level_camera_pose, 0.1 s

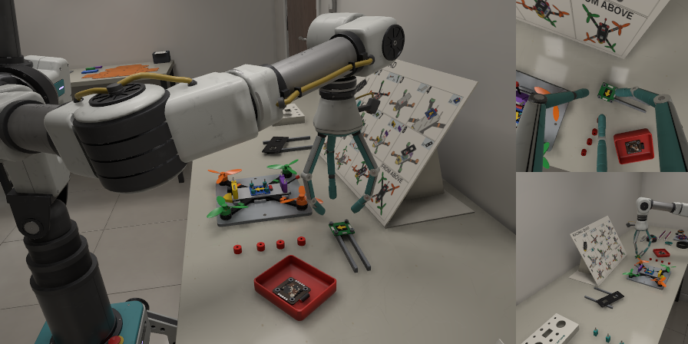R 119 366 623, 0 100 -1, 0 -1 -100, 56, tips 0 -34 199, 30 18 199, -29 17 199. Base. Camera 428, -3 42 91, 100 8 0
R530591406500600499500499400056t500500500i500500500m500500500 B500500500

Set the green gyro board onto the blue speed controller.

R532597403501600500513500401055m499500500
